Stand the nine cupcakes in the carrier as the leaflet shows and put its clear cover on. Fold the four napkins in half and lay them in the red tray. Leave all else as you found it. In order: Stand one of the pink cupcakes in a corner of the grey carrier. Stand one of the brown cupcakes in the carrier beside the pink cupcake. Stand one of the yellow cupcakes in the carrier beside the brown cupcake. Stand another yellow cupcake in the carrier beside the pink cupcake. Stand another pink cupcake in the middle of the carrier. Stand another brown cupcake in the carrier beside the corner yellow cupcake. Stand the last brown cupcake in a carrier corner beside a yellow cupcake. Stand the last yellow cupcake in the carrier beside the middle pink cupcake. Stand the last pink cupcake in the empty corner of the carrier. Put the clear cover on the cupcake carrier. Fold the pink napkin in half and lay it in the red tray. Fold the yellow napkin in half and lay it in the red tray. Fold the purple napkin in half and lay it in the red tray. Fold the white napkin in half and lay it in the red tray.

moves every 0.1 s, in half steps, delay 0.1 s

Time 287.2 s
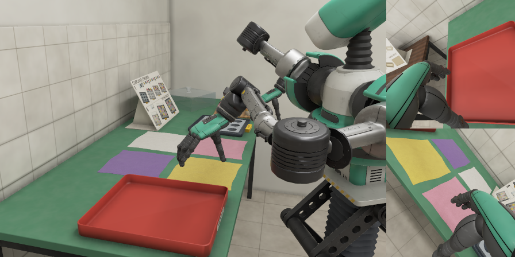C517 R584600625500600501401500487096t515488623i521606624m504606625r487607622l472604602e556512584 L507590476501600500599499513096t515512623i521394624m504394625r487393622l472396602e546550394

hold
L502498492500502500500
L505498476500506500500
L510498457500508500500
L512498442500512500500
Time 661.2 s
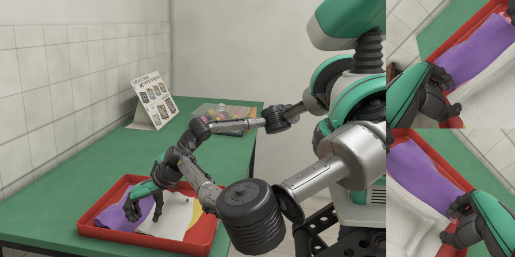C517 R480629512500600498401500510034t515522625i521572626m504571625r488572622l473574609e577583557 L469629465500600502594500466035t515478624i521428625m504428625r487428621l472426609e523572376

R501476502 L500476500
R501464502 L500464500
R505460501t500498500i500502500m500502500r500502500l500502500 L502462496t500503500i500497500m500497500r500497500l500496500
R515454505t500493500i500507500m500508500r500507500l500507500 L511456487t500508500i500492500m500491500r500492500l501493500
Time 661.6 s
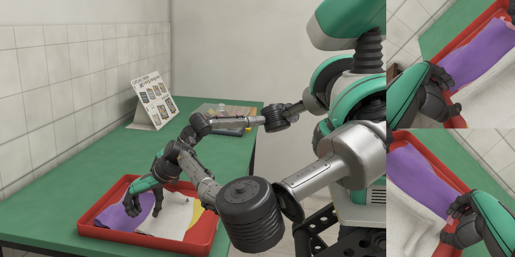C517 R480623512500600498401500510034t515522625i521572626m504571625r488572622l473574609e577581558 L469623465500600502594500466036t515479624i521428626m504428625r487427621l472426609e523570375

R526450513t500487500i500512500m500513500r500513500l500513500 L518450476t500513500i500487500m500487500r500487500l501489501
R540446521500502500500t500488500i500512500m500512500r500512500l500512500 L525444464500502500500m500489500
R549444525 L530444457e511470452
R556446528e540468541 L533444453500502500500l500497499
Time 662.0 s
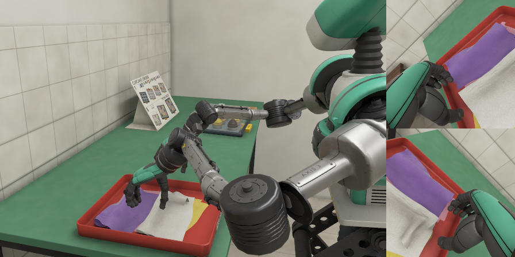C517 R487612516499600498401499511060t515510625i521585626m504585625r488585622l472588609e581578563 L473613458500600502594500466061t515491624i521415626m504415625r487415621l473415610e524566367

R556446528 L534446455
R556444528 L532446456
R555444526500502500500 L534448455497502499500
R556444528 L533446453l500499500
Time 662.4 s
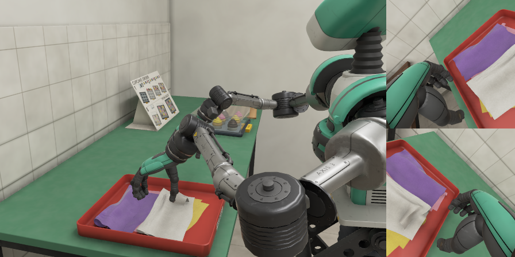C517 R497603521499600498401499511062t515509625i521586626m504585625r488586622l472588610e588573569 L479603451500600502594501465062t515492624i521415626m504414625r487414621l473413609e527562360

R553446527 L534446455
R552450525 L530450457
R546454524 L526456462499502498500
R536464518499502498500 L521466469
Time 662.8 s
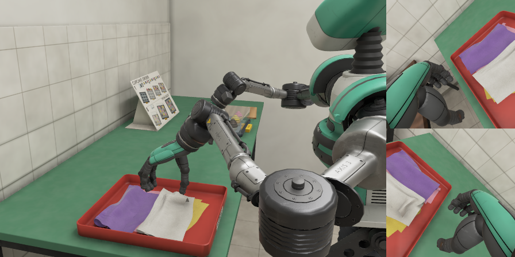C517 R508592526499600498401499512062t515508625i521586626m504585625r488586622l472588610e597565575 L485593442500600502593501464062t515492624i521415626m504414625r487414621l473412609e533556351

R524474514 L516474479
R514486508 L507486489
L502494496
hold
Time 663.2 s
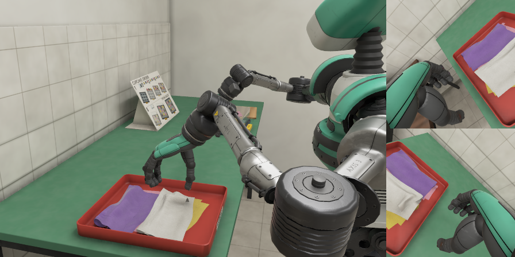C517 R512588528499600498401500513062t515508625i521586626m504585625r488586622l472588610e603560577 L488588438500600501593500464062t515492624i521415626m504414625r487414621l473412609e536553347

hold
hold
hold
hold
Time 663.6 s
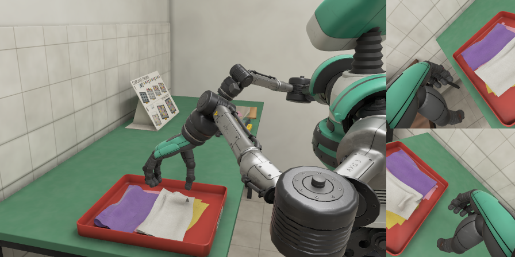C517 R512588528499600498401500513062t515508625i521586626m504585625r488586622l472588610e603560577 L488588438501600501593500464062t515492624i521415626m504414625r487414621l473412609e536553347

hold
hold
hold
hold
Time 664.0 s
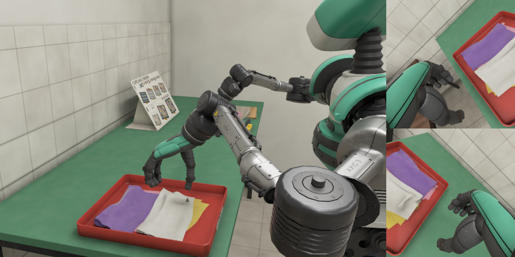C517 R512588528499600498401500513062t515508625i521586626m504585625r488586622l472588610e603560577 L488589438501600501593500464062t515492624i521415626m504414625r487414621l473412609e536553347

done
